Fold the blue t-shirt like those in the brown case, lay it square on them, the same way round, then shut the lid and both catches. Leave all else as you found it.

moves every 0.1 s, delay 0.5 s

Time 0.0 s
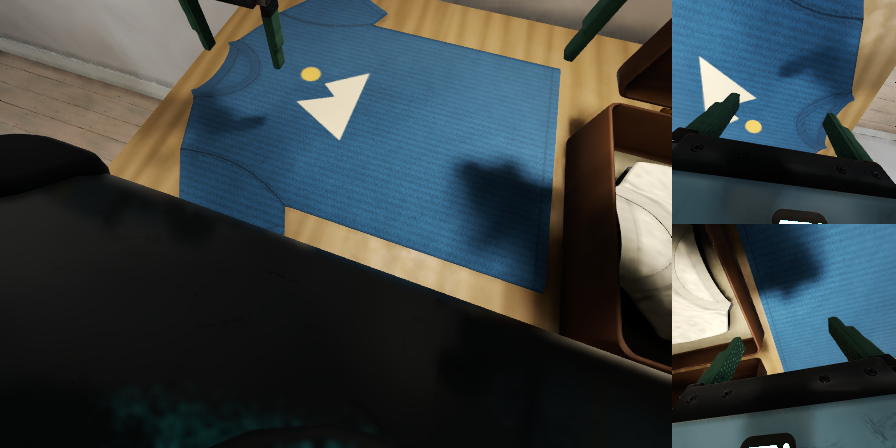C569 R580552319500600500406500534110e613508250 L462571347499600500406500533110e393526314 E520568

hold
E491498
E469493
E436486
E403479
E376473
E360470
E357469
E368472
E391476
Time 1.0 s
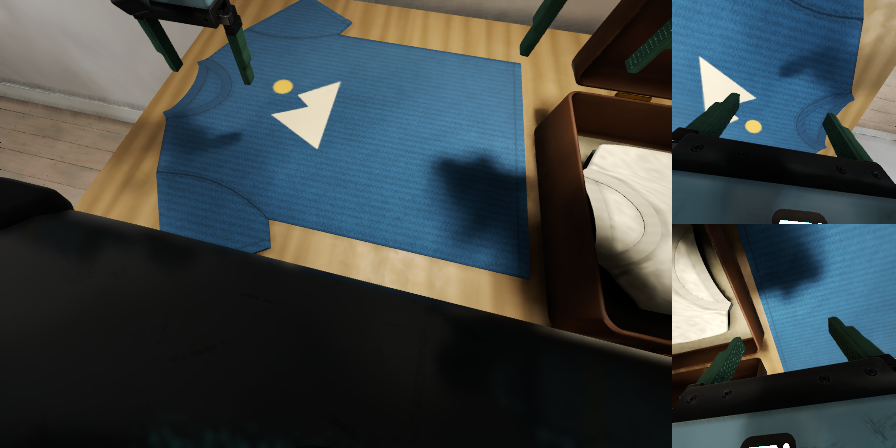C566 R560552333500600500401500513110e607509274 L439571336500600500401500512110e379527288 E508566

E424484
hold
hold
hold
hold
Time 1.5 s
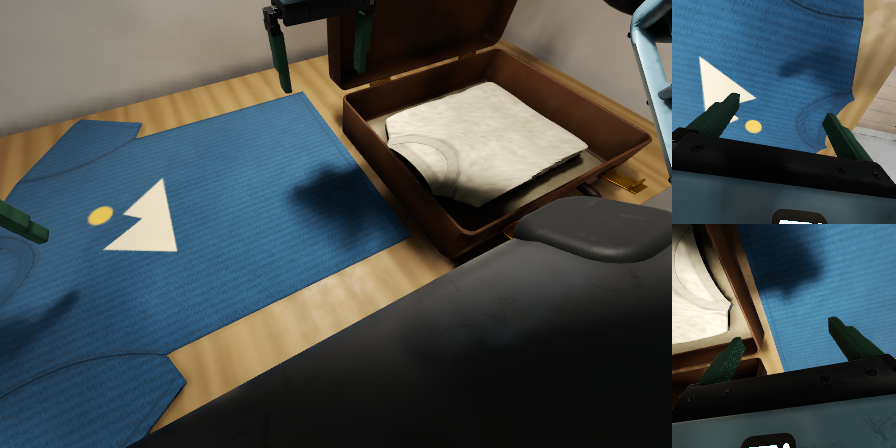C557 R480555347500600500417500444110e555511333 L387574268500600499417500444110e374530193 E466557

hold
hold
hold
R500499500 L500499500
R500495500e499504502 L500495500e500502501
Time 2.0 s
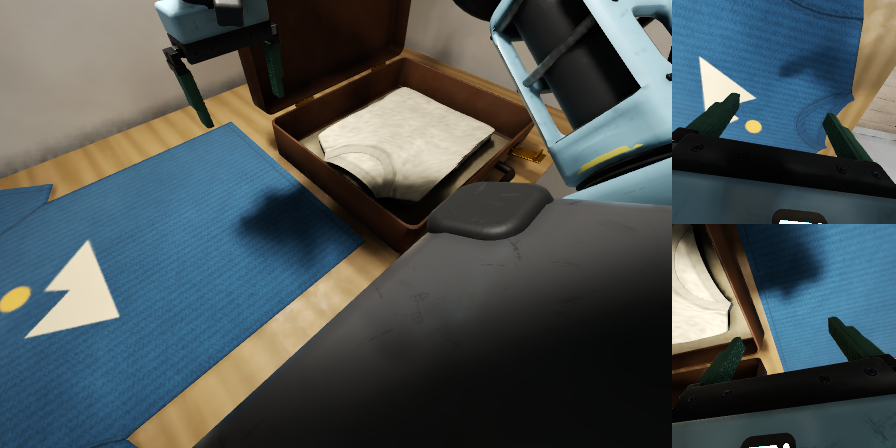C555 R464555342500600500426500433110e540512340 L383574251500600499427500432110e381530175 E458555

R500490500e498505503 L500490500e500502502
R500485500e498501502 L500486500e500498502
R500481500e498496500 L500482500e501494502
R500477500e497493499 L500477500e502491503
R500473500501500500500e496490499 L500473500e502488503
R500474500e497487498 L500474500500500501500e502485502
R500478500e498487498 L500478500e502485501
R500480500e498487498 L500480500500500500500e502485501
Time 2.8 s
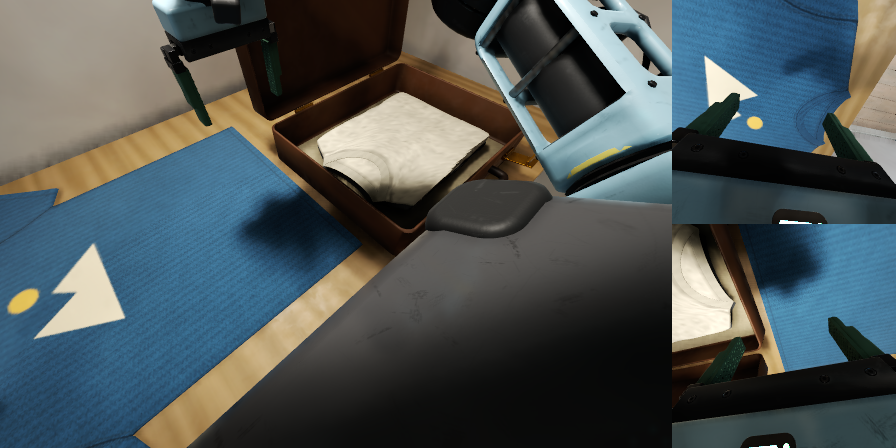C555 R463554343500600500426500433110e538518341 L382573252500600500427500432110e380535177 E458555

R499479500500500501500e498485498 L500479500e502485501
R499480500e499485498 L500480500e502485501
R500481500e499486498 L500481500e502485501
R500481500e498486497 L500481500e503485500
R500479500e498484497 L500479500e503483501
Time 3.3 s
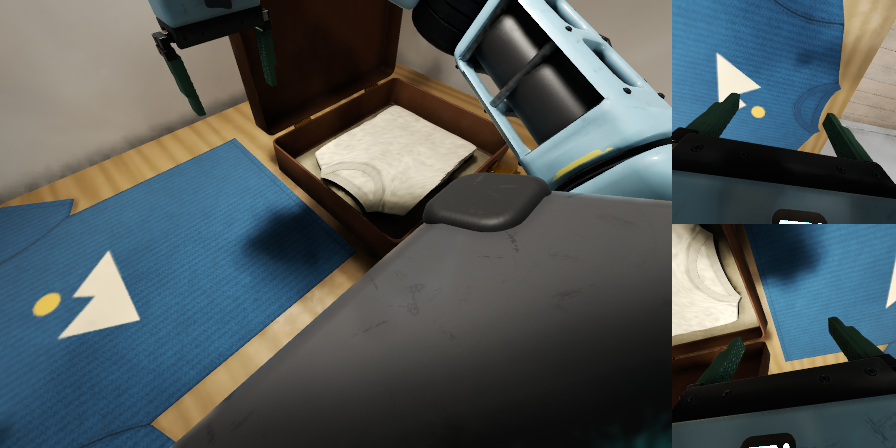C555 R461553345500600501426500433110e534522343 L380572254499600500427499432110e379539180 E458555

R500477499e498481496 L500476500501500500500e503481501
R500480499e499483496 L500481500e503483500
R500480500e499484496 L500481500e504483501
R500478500e499482495 L500478500500500501500e504480501
R501479500501500500500e500482495 L500479500e504480500
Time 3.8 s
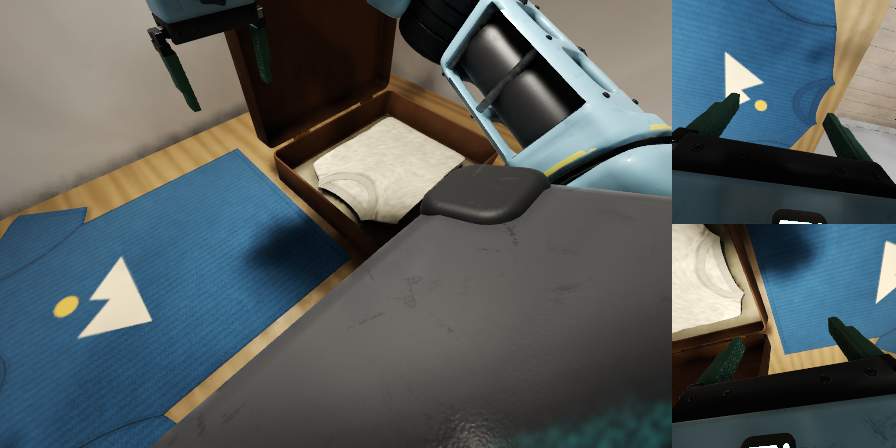C555 R458552348499600501426499433110e531525344 L378572257499600500427500432110e378541184 E458555

R501483500e500485495 L500483500e505483500
R500480499e499482493 L500480500e506482500
R499478500e499480492 L500478500e507480500
R500481500e499482491 L501481500e507481500
R500483500e499483490 L500483500e508482500
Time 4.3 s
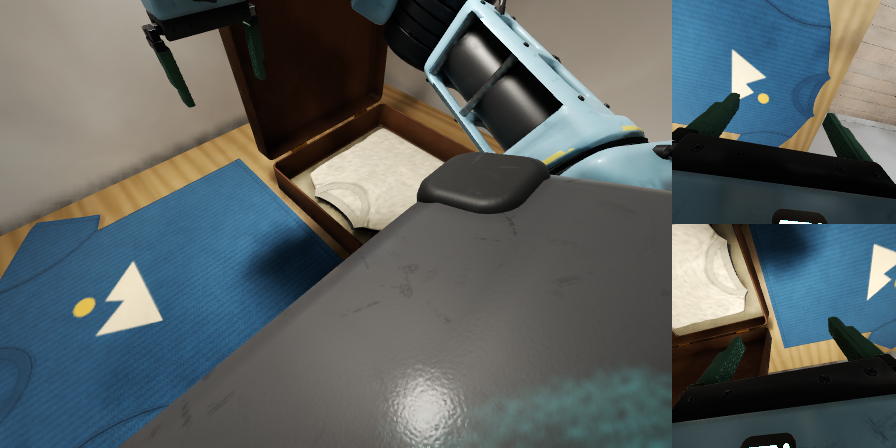C555 R455553352499600501426500433110e527528345 L374572261499600501427499432110e377543187 E458555

R500482500e498483488 L500482500e509482500
R500485501e497485486 L500484500e511484501
R499491500499500500500e497486484 L500490500e513485500
R499497501499500499500e496493486 L500497500499500499500e511492501
R499503501499500499500e495502493 L499503500e506501503
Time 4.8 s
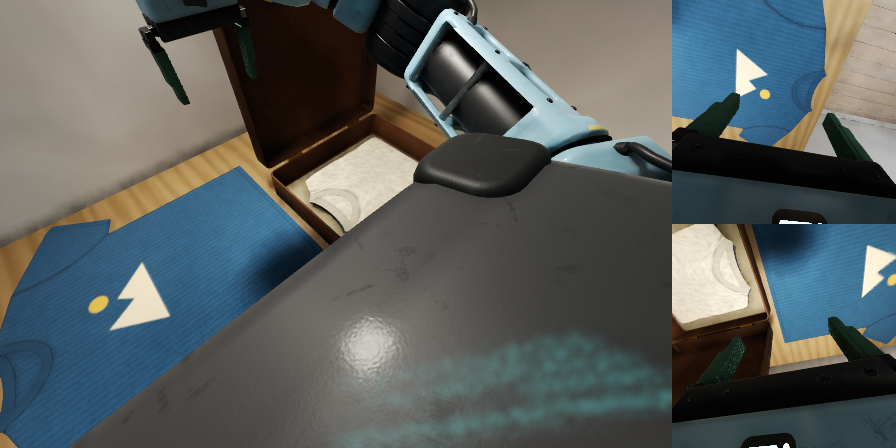C555 R449555357499600502426500433110e520531346 L369575267499600501427499432110e375546194 E458555

R499507501e497507499 L499506500499500499500e501506503
hold
hold
L501497499
E501500
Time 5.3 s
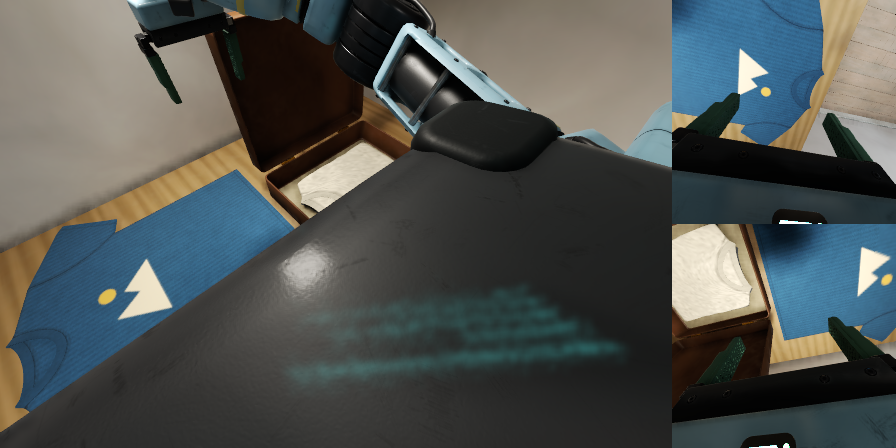C555 R442562366500600500426500433110e510536348 L361581275500600499427500432110e373551203 E458555

E514498
E541496
E574493
E599491
E606491
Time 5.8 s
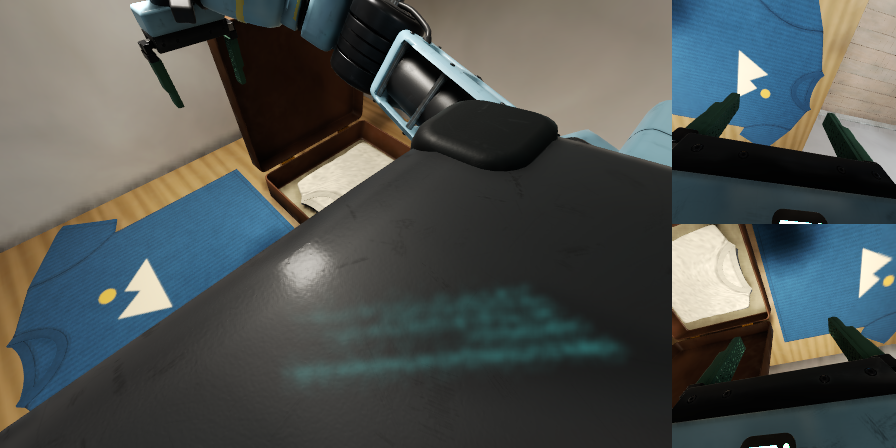C555 R442562366500600500426500433110e511537347 L362581275500600500427500432110e373551203 E458555

E593492
E563495
hold
hold
hold
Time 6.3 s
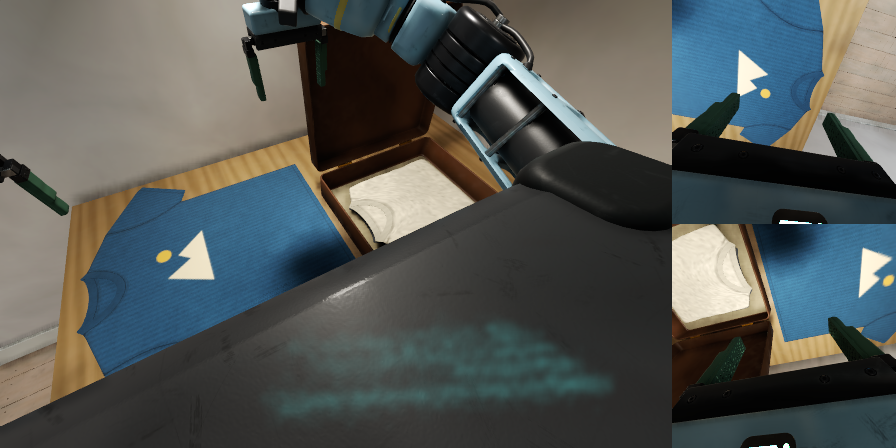C553 R495562377500600500406500465110e552537335 L387581321500600500407500464110e371552250 E479553

hold
hold
hold
hold
B505503500
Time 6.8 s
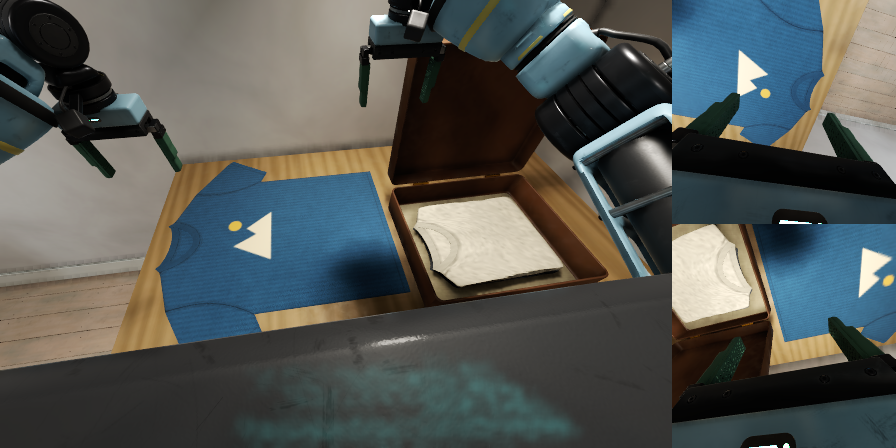C552 R527563374500600500401500486110e573537320 L409582343500600500401500485110e378552278 E492552

B515509500
B527516500
B538522500
B546527500
B551530500
B552531500
B550530500
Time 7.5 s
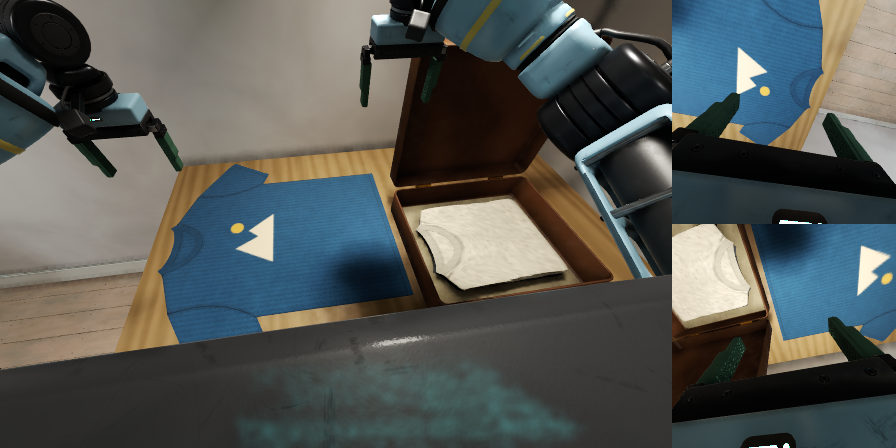C552 R526562374499600501401499486110e572538322 L409581344499600500401499485110e377552279 E492552

B545527500
B537522501
B527516501
B515509500
hold
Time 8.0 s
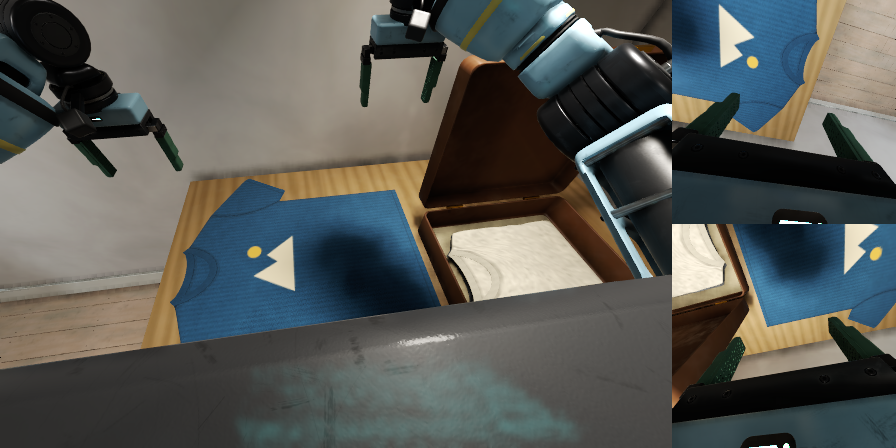C552 R527563374500600500401500486110e574537320 L409582343500600500401500485110e379552277 E492552

hold
hold
hold
hold
hold
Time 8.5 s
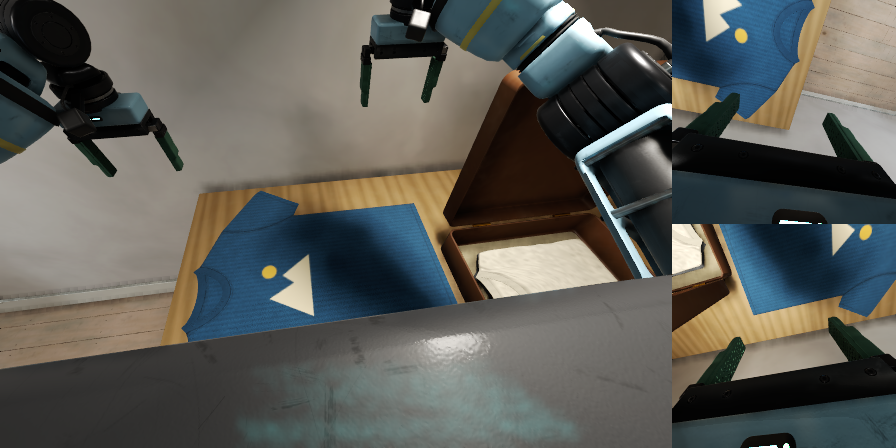C552 R527563374500600500401500486110e574537319 L409582343500600499401500485110e379552277 E492552

hold
hold
hold
hold
R502506501500503500500e505500499 L500505501500503500500
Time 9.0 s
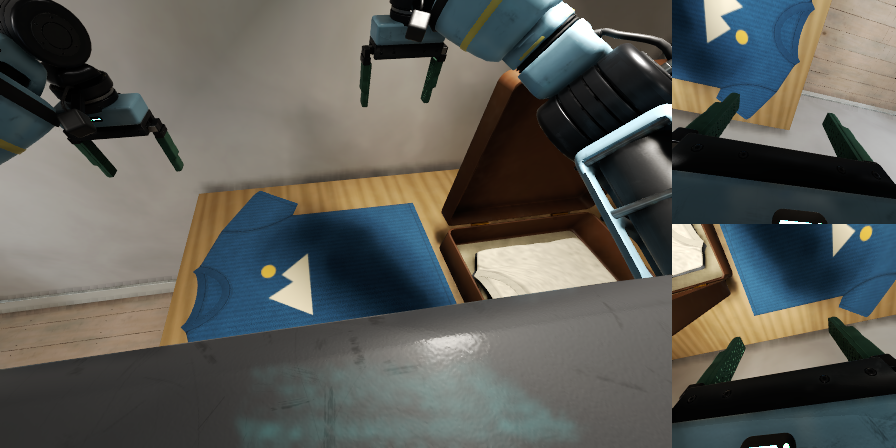C552 R527563374500600500401500486110e574537320 L409582343500600500401500485110e379552277 E492552

R504513500501506499493e510500498 L500510501500506500493e498499498
R508521500501509499500e515501497 L500517502500510500500e496497497
R509526500501512499490e517502497 L499520503500513500494e496498497
R511532501502515499500e517509497 L499526503500515500500e498504497
R511534501502516499494e515515497 L499527504500516500495
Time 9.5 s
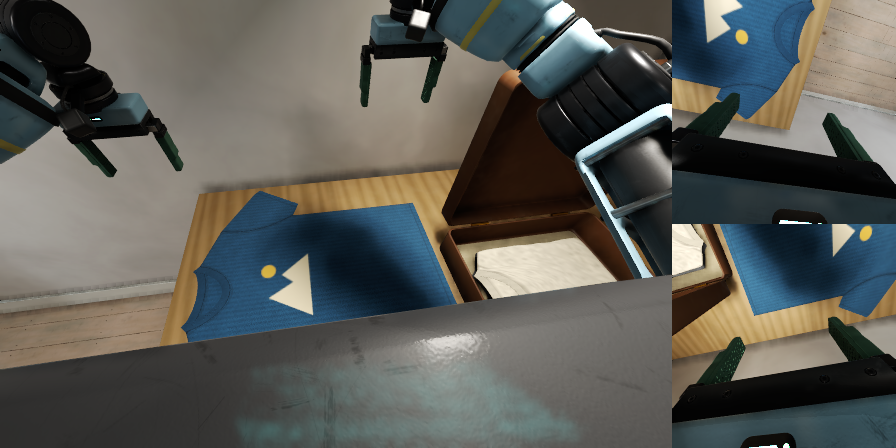C552 R527564374500600500401500488110e574537320 L409582344500600500401500487110e378552277 E492552

R512534501502517499500e513517497 L499527504500516500500
R512535501502517499495e511518497 L499528504500516500494
R512534501502516499500e510517497 L499528504501516500500
R512534501502516498495e509516497 L499528504501517500495
R511536501502516498500e508517497 L499529503500517500500
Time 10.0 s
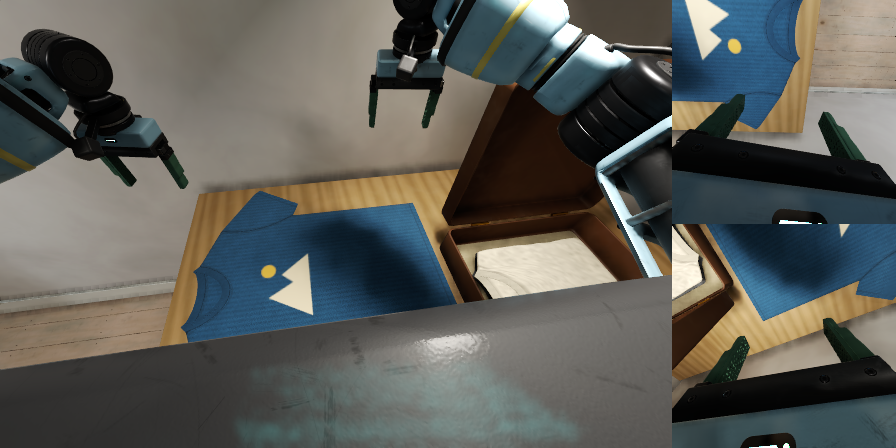C552 R532578375502600503401502511092e582541319 L409594345500600499401500511093e377553276 E492552

R511535501502516499494e507516497 L499527504500516500494
R512534501502516499500 L499527504500516500500
R512535500502516499495 L499528503500516500495
R512535500502516498500 L498528503500516500500
R512534501502516498494 L499527504501517500494
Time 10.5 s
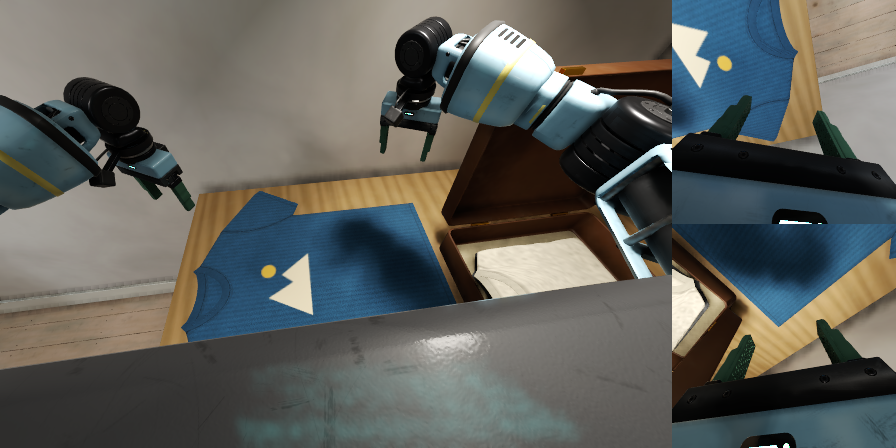C552 R539599375507600506411504544076e588550317 L408611347500600500410500544076e378559276 E492552

R511534501502516499500 L499527504501517500500
R512535501502517499495 L499528504500516500495
R512535501502517499500 L499528504500516500500
R511535500502516499494e497513497 L499528503500516500495
R511535500502516498500e496512498 L499528503500516500500
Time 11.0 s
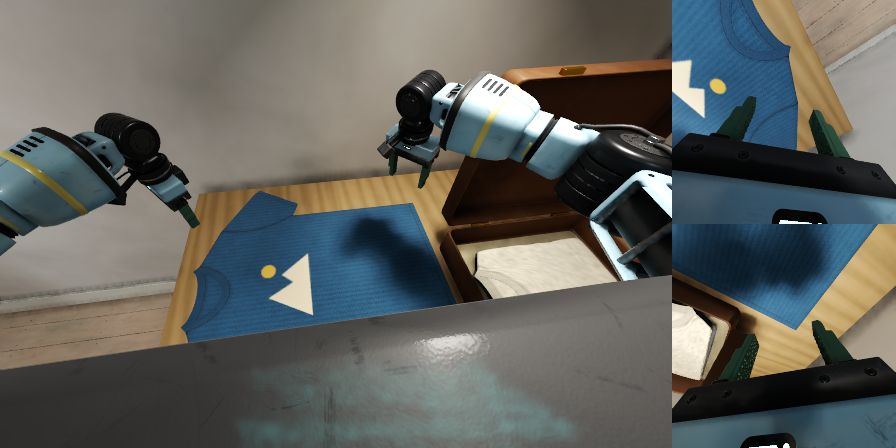C552 R545617375512599506426504567065e590559315 L408625349500600500426500568065e381565277 E492552

R511534500502516498495 L499527504501517500494
R511536500501516499500 L499529503501517500500
R512533501502516499495 L498527504501516501496
R511532500502515498500 L499525504500515501500
R510530500502513498500 L500524503500514500497
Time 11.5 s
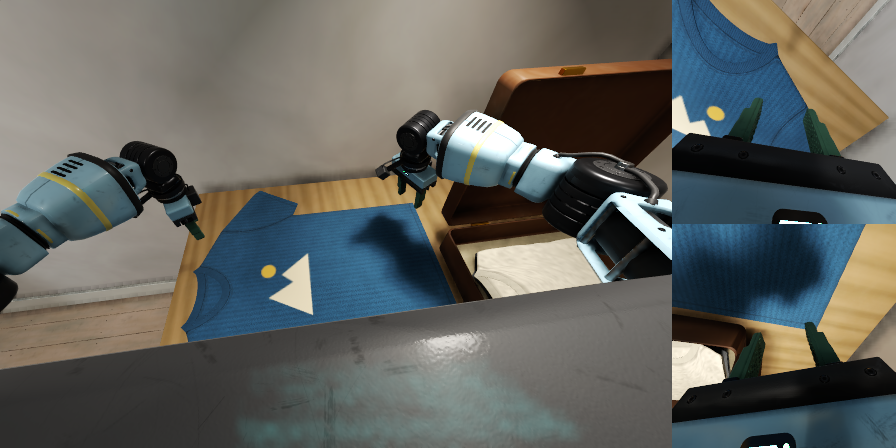C552 R551636376516599506451503587054e589568313 L407640351500600500450501587055e385571278 E492552

R508523500502511499500 L500518502500511500500
R505516500501508500500 L499512501500507500500
R502508500 L500506501500504500500
hold
L500500500
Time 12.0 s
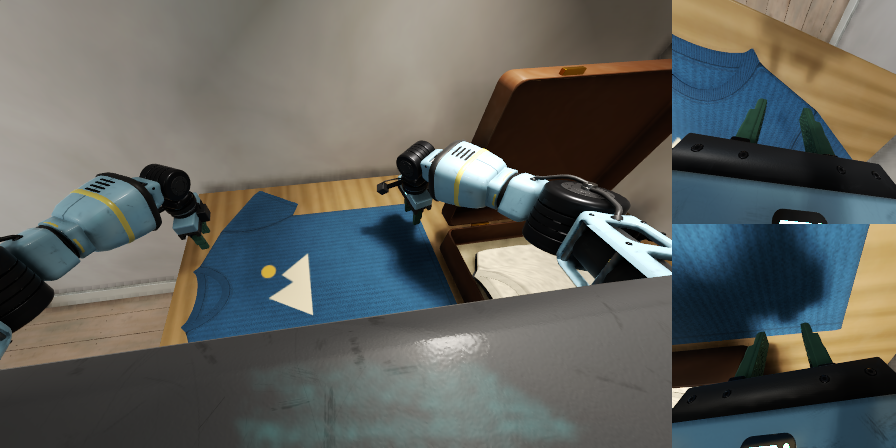C552 R557654376520598503478501598044e584576311 L406655353500600500478500598042e391577280 E492552

hold
hold
R502501500 L501501500
R504502500 L502502500
R505503501 L504504501
R506504501 L505505501
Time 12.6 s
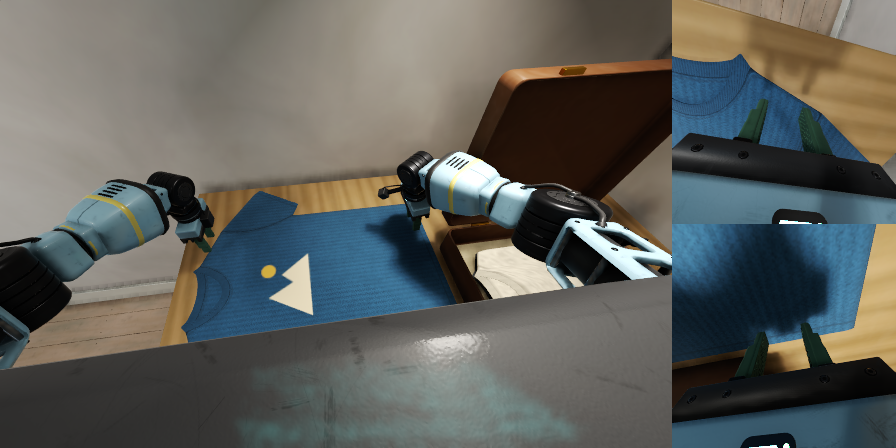C552 R559658376520598503485500599044e582579311 L406658353500600500485500599042e393578281 E492552

R506506500 L505506500
R507507500 L503507500
R505507501 L503507500
R503507501 L503507500
R502507500 L501508500
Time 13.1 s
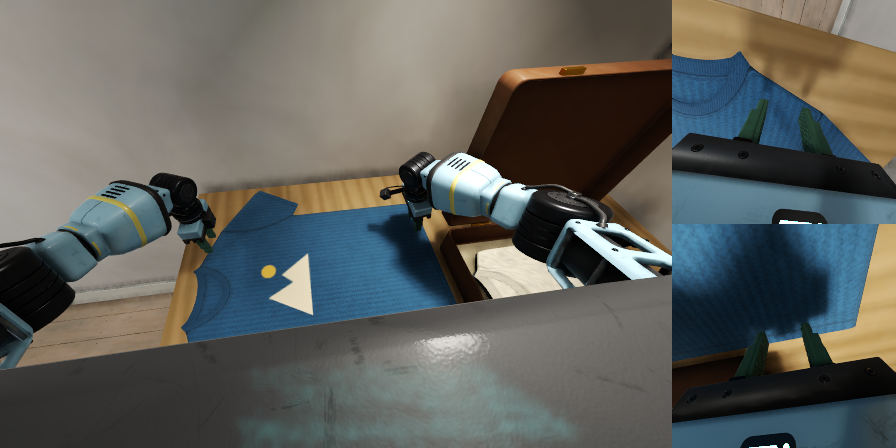C552 R561659376520598503485500599044e583579311 L408660353500600500485500599042e395579282 E492552

R501507500 L500508500
R500507500 L500507500
R500507500 L500507500
R500506500 L500506501
R500505499500500500497 L500504501
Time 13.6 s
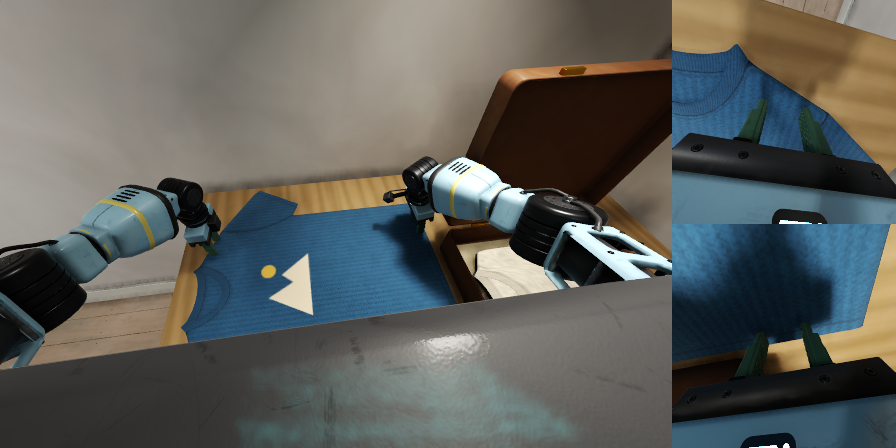C552 R563663376520598503485500599044e582581310 L409664353500600500485500599042e397581282 E492552

hold
hold
hold
hold
L500502501
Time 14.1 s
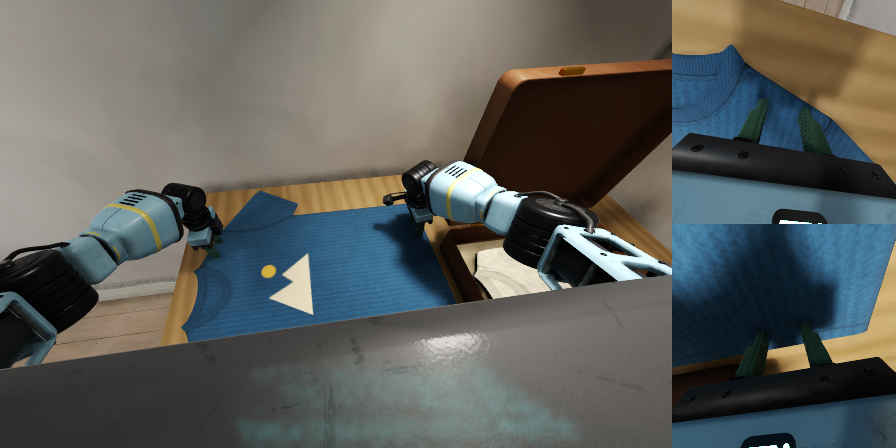C552 R563666377520598503485500599041e580582310 L409667354500600500485500599042e400582283 E492552

R501503499 L500503501
hold
hold
R500503500500500499494 L500503500501500500493
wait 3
R501503500500500500496 L500503501500500500496
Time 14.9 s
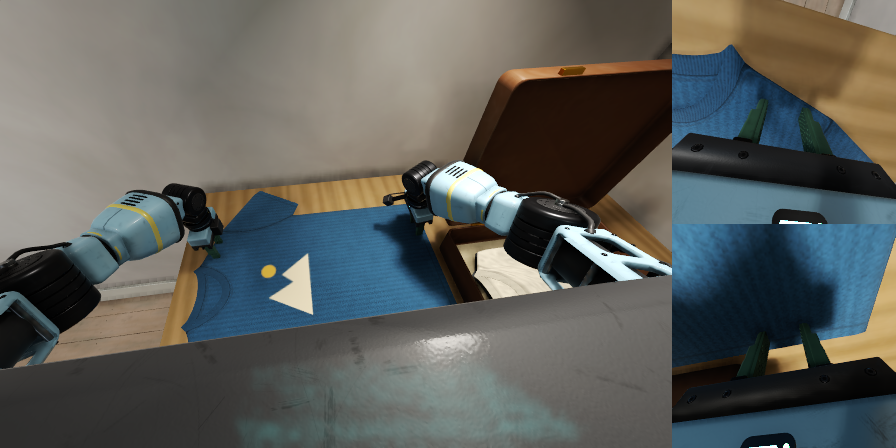C552 R563665377520598503485500599041e580582310 L409667354500600499485501599042e400583283 E492552

hold
hold
R501503500499500500494 L500503501500500500495
hold
hold
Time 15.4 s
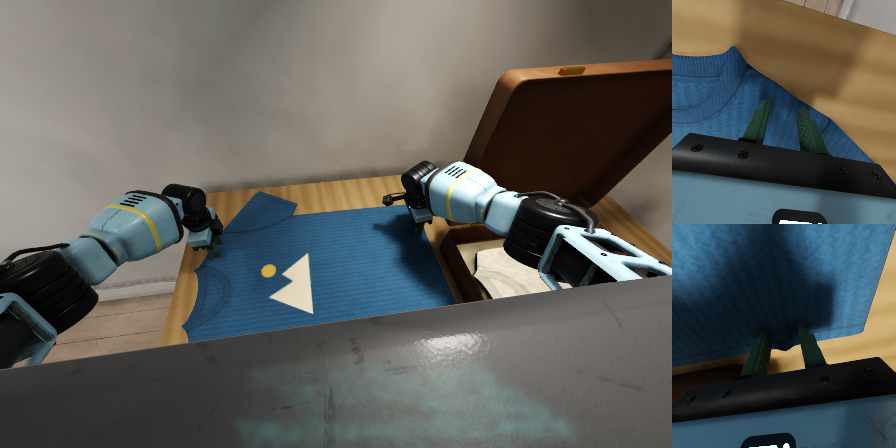C552 R563665377521598504485500599032e580582310 L409667353500600500485500599032e399583283 E492552

hold
R501503499500500499496 L499503500500500500494
hold
hold
hold
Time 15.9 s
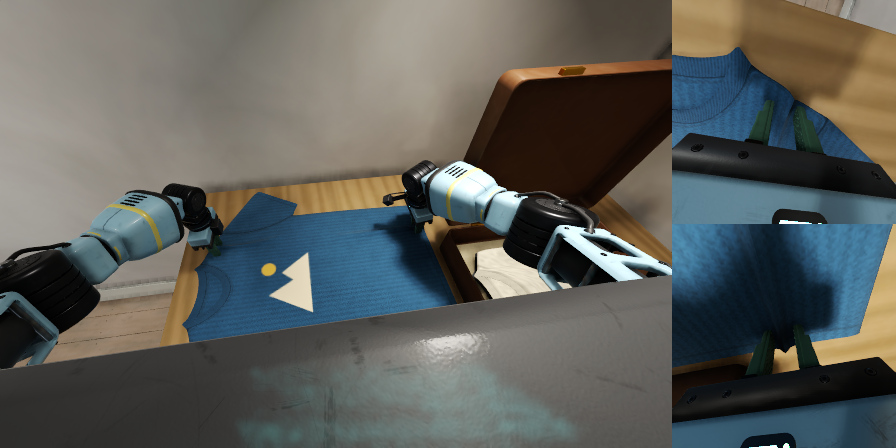C552 R563665377520598503485500599026e580582310 L409667354500600500485500599027e400583283 E492552

R501504500500500500494 L499503500500500501496
hold
hold
hold
R501503499499501500495 L500503500500500500494
hold
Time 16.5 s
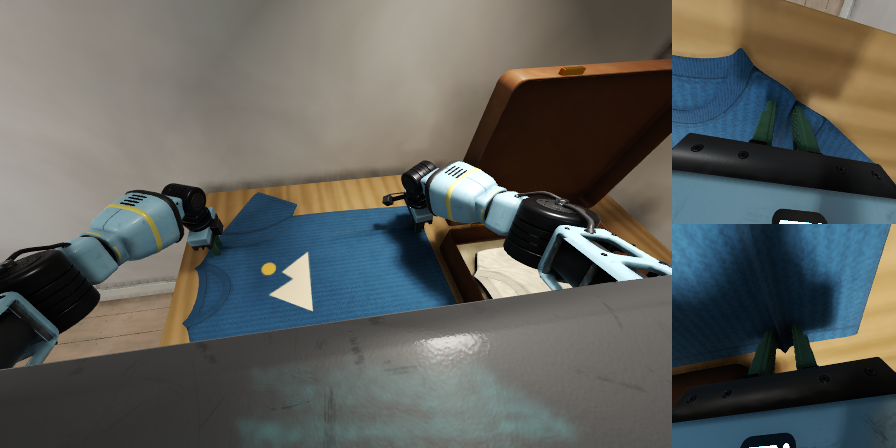C552 R563665377521598503485500599017e580582310 L409667354501600500485500599018e400583283 E492552

R500503500500500499500
hold
R501503499500500500496 L499503500500500500496
hold
hold
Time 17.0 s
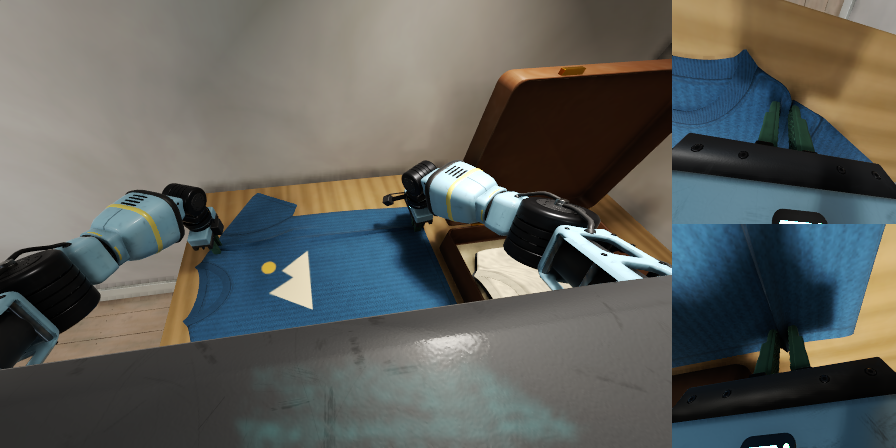C552 R563665377520598503485500599013e580582310 L409667354500600500485500599013e400583283 E492552

hold
R501503500500500499497 L499503500500499500497
Le500498501
L500503500500500500503
R500504500499500500500
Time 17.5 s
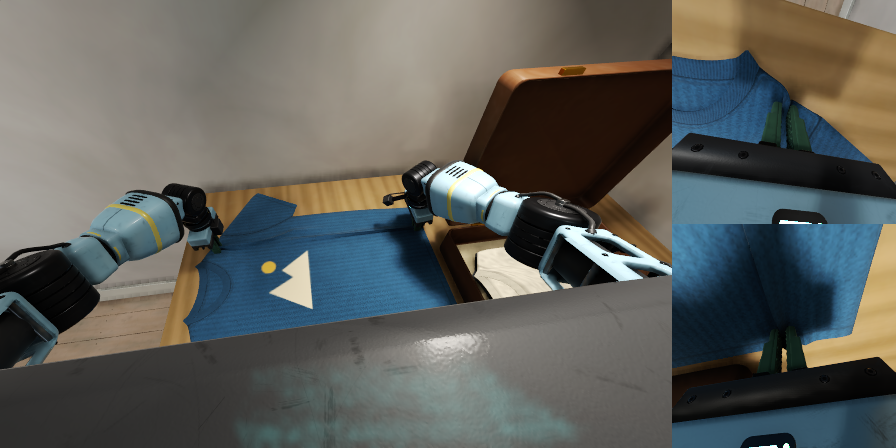C552 R563665377520598503485500599008e581582310 L409667354500600500486500599008e400583283 E492552

hold
R501503499500500500490 L499503499500500500495
hold
hold
hold
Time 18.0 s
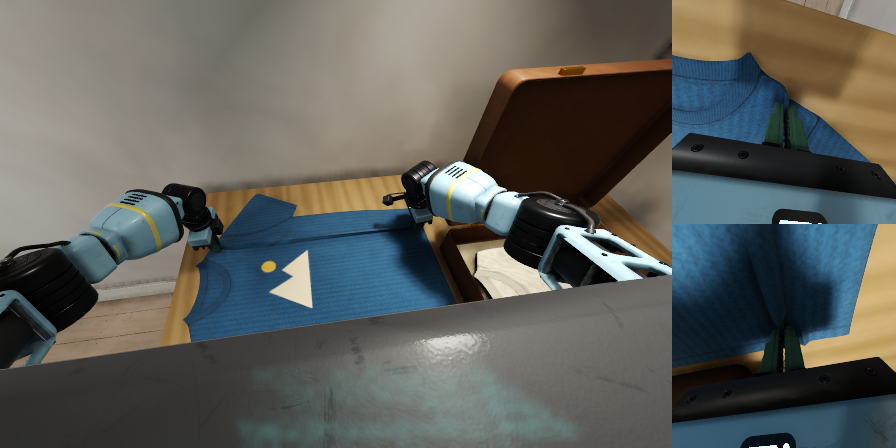C552 R563665377520598503485500599005e580582310 L409667354501600500485500599005e399582283 E492552

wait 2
R500499500 L499498500
R500493500e503493502 L498492500
R499484501e507489503 L497483501
R499477501 L497476501
R498475500 L497473500
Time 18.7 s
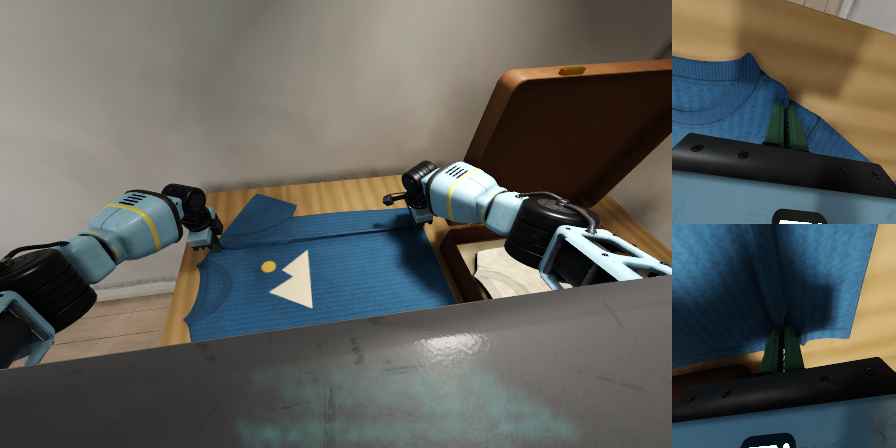C552 R563665377520598504485499599004e581582310 L409667354501600500485500599004e399582283 E492552

R498473501 L497471501
R497472502 L496470502
R498473503 L496471502
R498471504 L497471502500500500500
R498472503501500500500 L497471503501500500500
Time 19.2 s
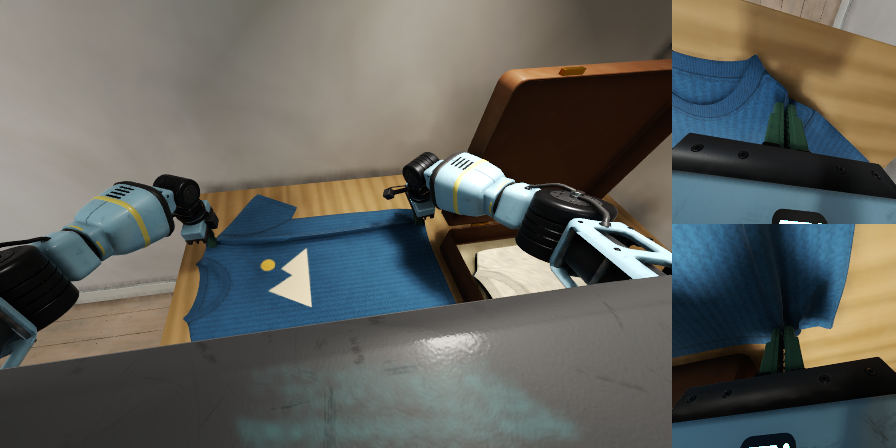C552 R562656377520598504485499599004e585577311 L408657354500600500485500599004e394578282 E492552

R498472504503500500500e509485502 L496471504502500501500e490485499
R498472505503500500500 L496471505503500501500e490484498
R497471506504500500500 L496471505504500501500
R496471506504500501500 L496471506504500500500
R496472506504500501500 L495471507504500500500
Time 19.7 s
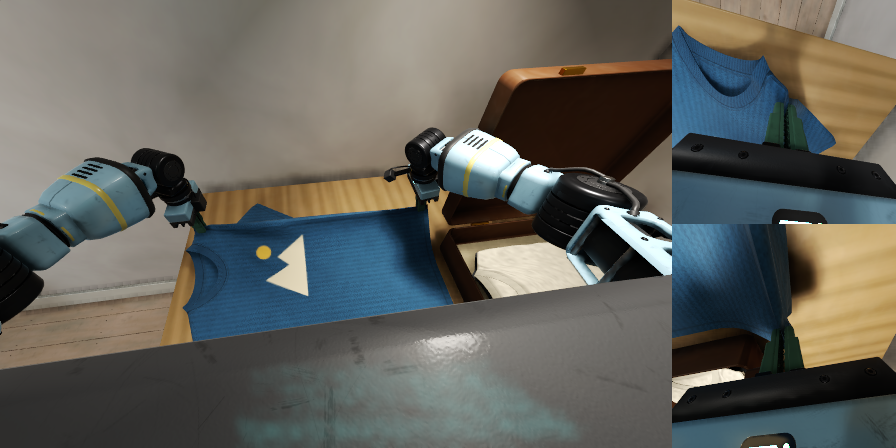C552 R561641379520598504485499599004e589571312 L406641355500600501485499599004e388571281 E492552

R496471507504500500500 L495471507504500501500
R496471507504500500500 L495471507504500501500
R496471508504500501500 L496471507504500501500
R496471508504500501500 L496471508504500501500
R496470509504500500500e499485503 L495471508504500500500
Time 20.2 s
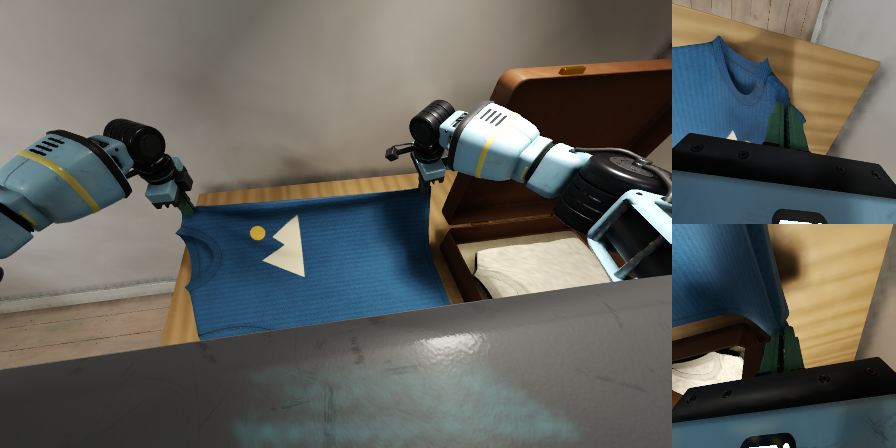C552 R559624382519597512485491599004e593563313 L404624358499600509485491599004e383563280 E492552

R496471509504500500500e498484503 L495471508505500500500
R495471508504500500500 L495471508505500501500
R496470508504500500500 L496470508504500501500
R497471508504500501500 L497471509504500501500
R497471509505500501500 L497471509505500501500e500485502
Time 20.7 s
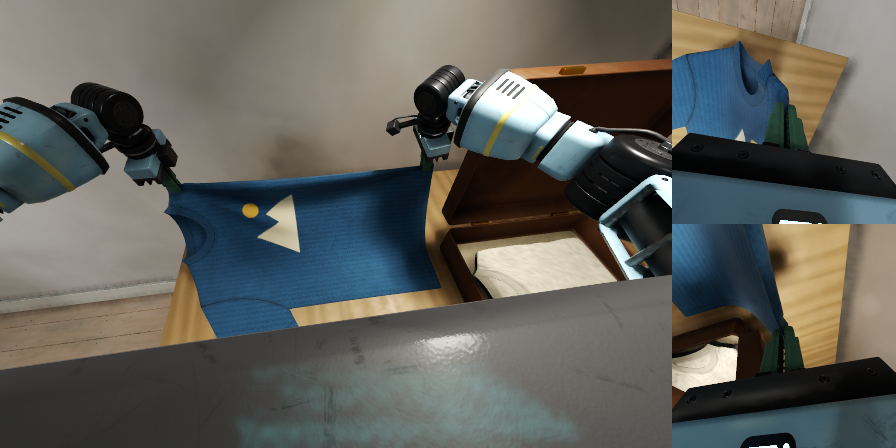C552 R556608386518596519486483598004e593557314 L401608362498599516486484598004e381557279 E492552

R497471509505500500500 L496470508505499501500e499484501
R497470509506500500500 L496470508506499501500
R497470508507500501500 L496471508506500501500
R497470509507500501500 L497470509507500501500
R498470509507500501500 L497470509507500501500
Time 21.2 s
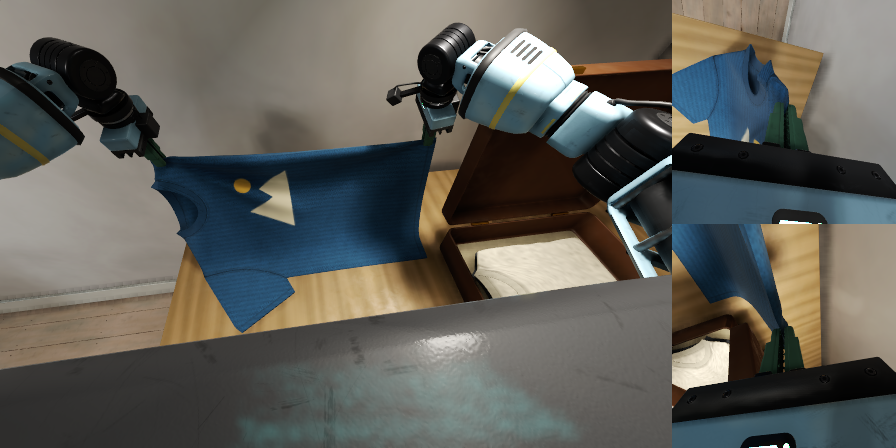C552 R554592390517595527486475596004e592550315 L399592367496597525486475596004e381550280 E492552

R497470509507500501500e499485500 L497470509507500501500
R497470509507500501500 L497470509507500501500
R497470509507500501500 L497469508507500501500
R497471509507500500500 L497470508507500501500
R498469509507500500500 L497470509507500501500
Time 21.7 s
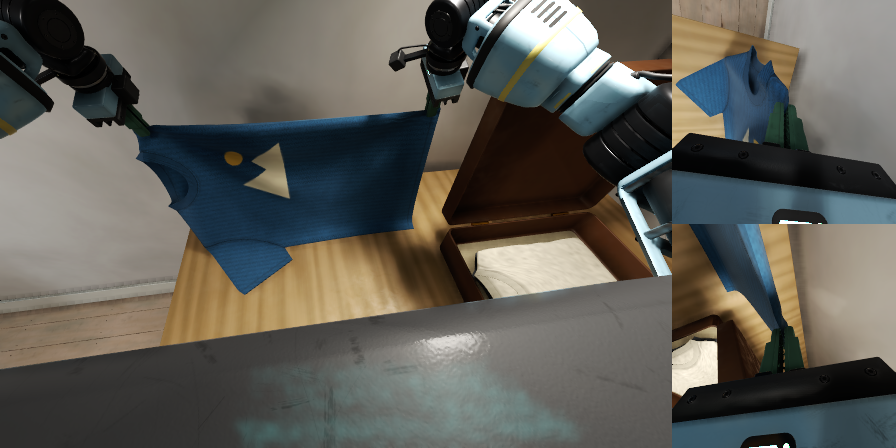C552 R553576395515591538486464592004e591544316 L397575372494593536486464592004e380543280 E492552

R498470509507500501500 L497470509507500501500
R498469510507500501500 L497469509507500501500
R497470509507500501500 L498469509507500501500
R497470509507500501500e495485499 L498470509506500501500e505485502
R498471509507500501500 L497470509506500501500e506484502
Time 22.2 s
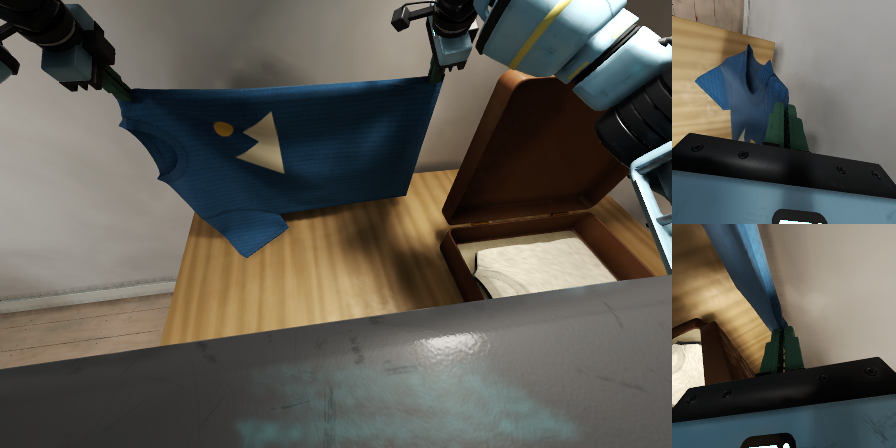C552 R551559400514586549487452587004e589536316 L396559377493588547487452587004e381538281 E492552

R498471509507500501500 L497471509507500501500
R498474508506500500500 L498475508506500501500
R499480507504500500500 L499481506505499501500
R499485505503500500500 L499486504504499501500
R500493502502500500500 L500492502
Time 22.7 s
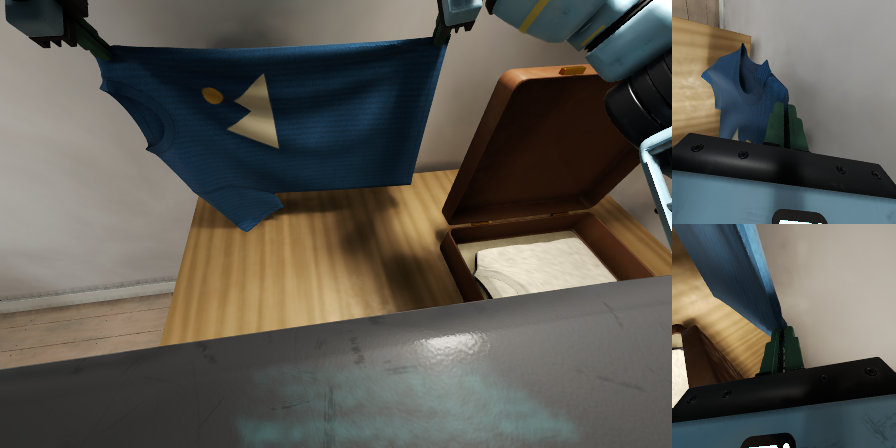C552 R550542405512579560488441580004e586529316 L394542382492581557488442581004e384530282 E492552

L500497501
R501500500
hold
hold
hold
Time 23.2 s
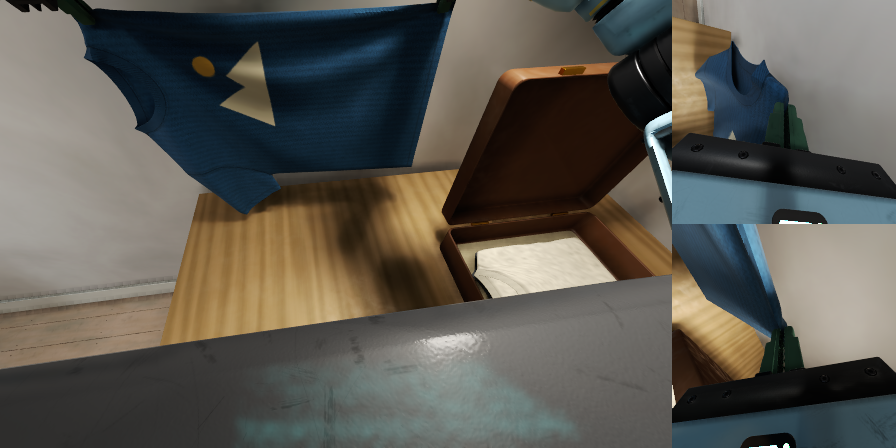C552 R549533408512575565488436576004e583525316 L394533385490576564488436576004e386527283 E492552

hold
hold
hold
hold
hold
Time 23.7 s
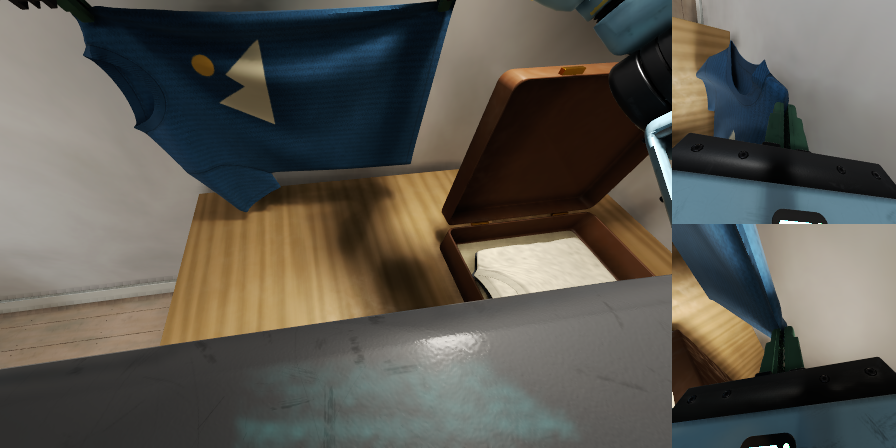C552 R549533408511575565488436576004e583525316 L394533385490576564488436576004e386527283 E492552

hold
hold
hold
hold
hold
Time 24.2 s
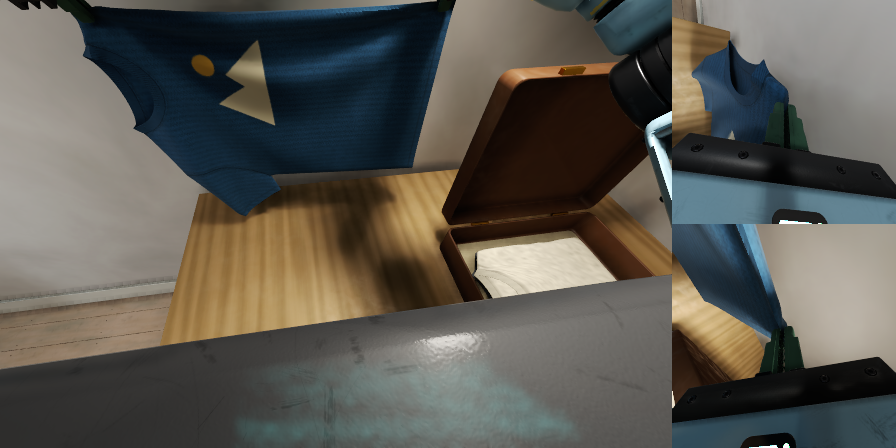C552 R549533408511575565488436576004e583525316 L394533385490577564488436576004e386527283 E492552

hold
hold
hold
hold
hold
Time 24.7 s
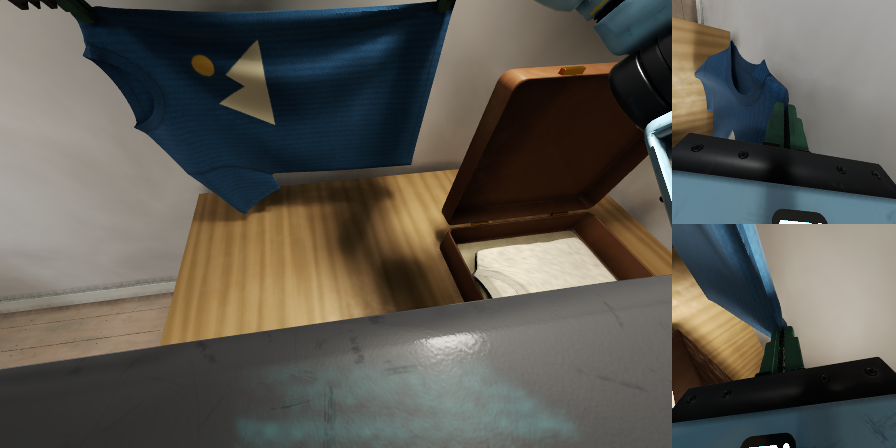C552 R549533408511575565488436576004e583525316 L394533385490577564488436576004e386527283 E492552

hold
hold
hold
R500504504 L499504503
R499510508 L498509507
R499516510 L498516510
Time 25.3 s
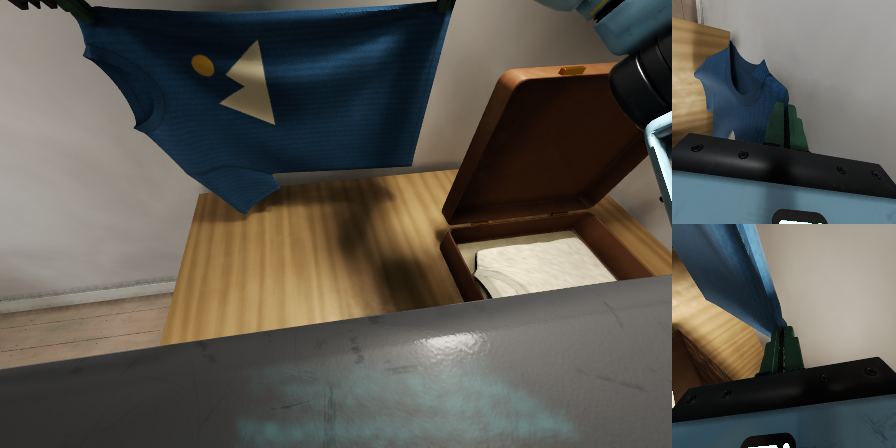C552 R549533408511575565488436576004e583525316 L394533385490577564488436576004e386527283 E492552

R499518509 L499518509500500500500
R500518503499500500500 L500518503499500500500
R500517495498500500500 L501516496498500500500
R502514484496500500500 L501515485496500499500
R504513476495500499500e519504495 L503513476495500499500
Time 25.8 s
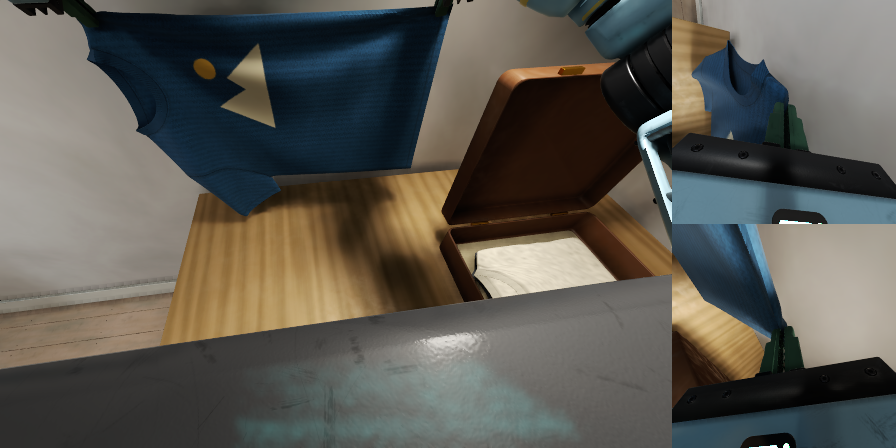C552 R548537411512575565488436576004e582527317 L393537388490577564488436576004e387528284 E492552

R504513474495500499500 L504513473494500499500
R504514475494500499500 L504515475494500499500
R504516477494500499500 L503516478494500499500e487504488
R504516479494500499500 L502517479494500499500
R503518480494500500500 L502517480495500499500
